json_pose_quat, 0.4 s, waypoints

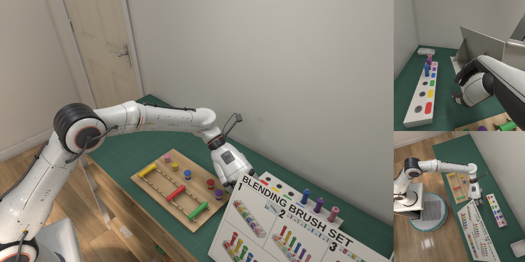R 767 -113 100, 35 -30 -89, -26 -94 22, 30, tips 21 41 176, 34 92 178, 9 93 178, -14 57 94, -30 55 84. Camera 307 -573 856, 37 69 -62, 86 -50 -4
{"arm": {"position": [0.767, -0.113, 0.100], "rotation": [0.134, 0.965, -0.105, 0.198], "gripper": 0.030, "thumb": [0.021, 0.041, 0.176], "index": [0.034, 0.092, 0.178], "middle": [0.009, 0.093, 0.178], "ring": [-0.014, 0.057, 0.094], "little": [-0.030, 0.055, 0.084]}}

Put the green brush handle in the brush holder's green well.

{"arm": {"position": [0.676, -0.067, 0.100], "rotation": [0.083, 0.996, 0.015, -0.010], "gripper": 0.031, "thumb": [0.021, 0.040, 0.176], "index": [0.033, 0.092, 0.178], "ring": [-0.014, 0.058, 0.093], "little": [-0.029, 0.055, 0.084]}}
